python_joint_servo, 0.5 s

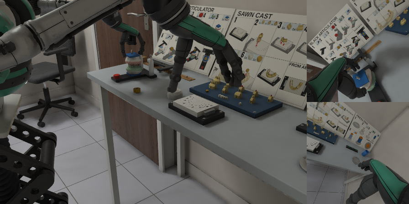R joints 83 87 -53 113 -99 75 -154, 496 -385 227, 1 0 -100, 100 0 1, 96, tips 15 -12 123, 21 106 124, 4 106 125, -13 107 122, -28 104 102. L joints -25 95 33 121 62 -63 56, 498 367 110, 0 1 -100, -97 -24 -1, 60, tips 15 -9 124, 24 -84 126, 6 -84 126, -10 -41 65, -21 -40 59. Torso joints 210. Base. Camera 276 -902 428, 21 89 -39, 97 -25 -5
right.servo_j([1.453, 1.516, -0.932, 1.965, -1.737, 1.315, -2.684])
right.gripper.move(0.096)
right.move_thumb(0.015, -0.012, 0.123)
right.move_index(0.021, 0.106, 0.124)
right.move_middle(0.004, 0.106, 0.125)
right.move_ring(-0.013, 0.107, 0.122)
right.move_little(-0.028, 0.104, 0.102)
left.servo_j([-0.441, 1.663, 0.574, 2.104, 1.088, -1.091, 0.973])
left.gripper.move(0.060)
left.move_thumb(0.015, -0.009, 0.124)
left.move_index(0.024, -0.084, 0.126)
left.move_middle(0.006, -0.084, 0.126)
left.move_ring(-0.010, -0.041, 0.065)
left.move_little(-0.021, -0.040, 0.059)
torso.move(0.210)
base.move(0.000, 0.000, 0.000)

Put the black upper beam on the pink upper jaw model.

right.servo_j([1.453, 1.514, -0.933, 1.963, -1.737, 1.315, -2.685])
left.servo_j([-0.467, 1.868, 0.612, 1.893, 1.277, -1.020, 0.932])
left.move_index(0.023, -0.084, 0.126)
left.move_middle(0.006, -0.085, 0.126)
left.move_ring(-0.010, -0.040, 0.066)
left.move_little(-0.021, -0.039, 0.059)
base.move(0.000, 0.000, 0.001)
